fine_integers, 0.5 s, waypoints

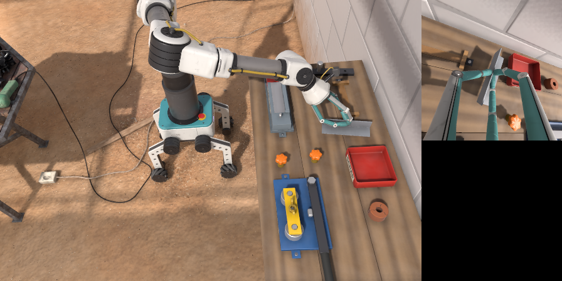R 636 -565 919, 65 -16 -74, -25 -97 0, 0, tips 0 -5 197, 3 4 198, -3 4 199. Base. Camera 294 -1316 1865, -8 60 -80, 99 0 -11
63628,-56532,91875,28317,-3572,10888,0,0,-457,19721,293,438,19837,-326,400,19875,0,0,0

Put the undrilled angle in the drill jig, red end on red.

63390,-56207,95056,28204,-3933,10804,7949,0,3415,17546,-4502,-2589,16156,4537,-2613,16142,-5,3,-1
